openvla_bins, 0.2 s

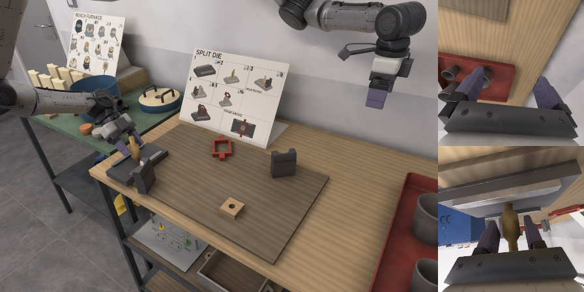R -283 4 980, 59 80 11, 57 -50 65, 46. L 401 -129 746, 6 82 57, 57 -50 65, 94. Base. Camera 633, -6 -82 -57

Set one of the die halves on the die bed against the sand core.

126 106 112 129 128 129 126 128 128 128 128 128 128 255 128 128 128
